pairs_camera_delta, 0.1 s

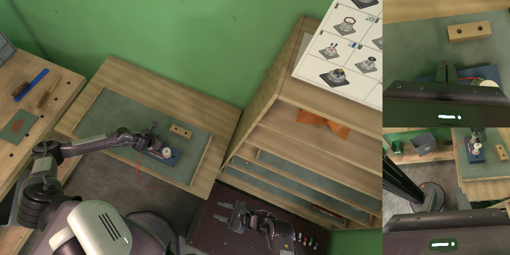R 112 338 1018, -76 -4 65, 39 -82 41, 41. L -166 49 1297, 28 -7 96, 79 58 -19, 2. Base. Camera 1282, 8 -41 -91

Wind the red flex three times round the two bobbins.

R: position x=+0 y=+0 z=+0 | L: position x=+39 y=+17 z=-3 rotation rx=+0.1 ry=+1.3 rz=+2.2 grip=-2 | base forward=+0 left=+0 turn_left=+0.0
